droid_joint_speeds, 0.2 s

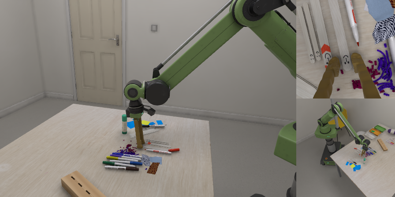R joints -56 52 135 1 97 11, 479 650 748, -10 -10 -99, -71 71 0, 23. Torso joints 198. Camera -260 1085 1278, 79 -50 -34, -52 -85 3

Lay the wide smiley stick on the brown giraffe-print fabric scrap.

[0.00, 0.04, 0.03, 0.00, 0.00, 0.00, 0.76, -0.002]
